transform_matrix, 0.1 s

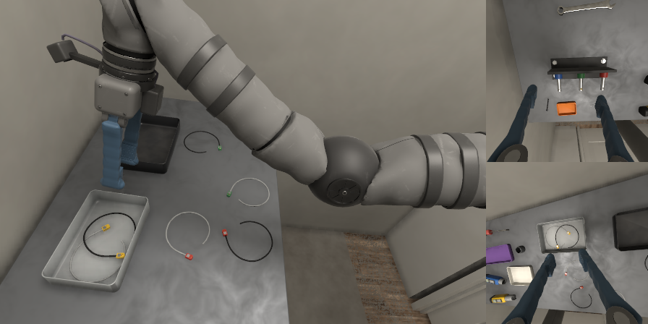R 713 -198 172, 13 24 -96, 18 -96 -21, 50. L 441 615 157, 0 0 -100, 0 -100 0, 124. Camera 496 55 518, 6 -69 -72, -97 -22 14
right matrix: 0.974 0.185 0.132 0.713 0.150 -0.960 0.237 -0.198 0.171 -0.211 -0.963 0.172; gripper: 0.050
left matrix: 1.000 0.001 0.001 0.441 0.001 -1.000 0.000 0.615 0.001 0.000 -1.000 0.157; gripper: 0.124

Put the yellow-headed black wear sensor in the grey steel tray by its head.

done
